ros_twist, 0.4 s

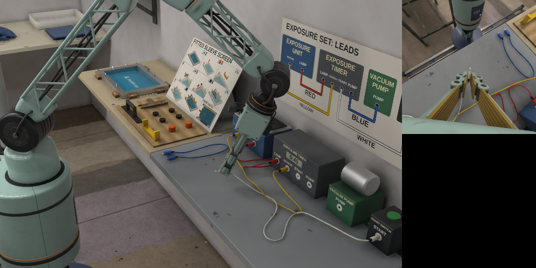R 560 -395 75, -29 26 -92, 67 74 -1, 10. Base. Camera -151 -1519 886, 43 78 -46, 88 -48 0

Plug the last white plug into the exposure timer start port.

twist: {linear: {x: 0.071, y: -0.069, z: 0.041}, angular: {x: 0.00, y: -0.01, z: -1.34}}
gripper: {position: 0.006}
cmd_vel: {linear: {x: 0.000, y: 0.000}, angular: {z: 0.000}}
